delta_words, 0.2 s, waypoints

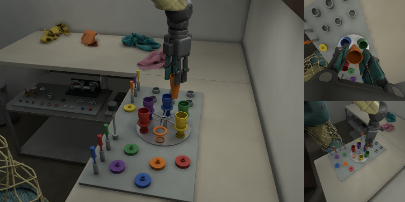R 84 418 841, 0 100 0, 60 0 -80, 39. Camera 627, 0 53 85, 100 0 0

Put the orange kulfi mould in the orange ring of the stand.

R left 23 down 2 near 48 tipaway 0 close 38
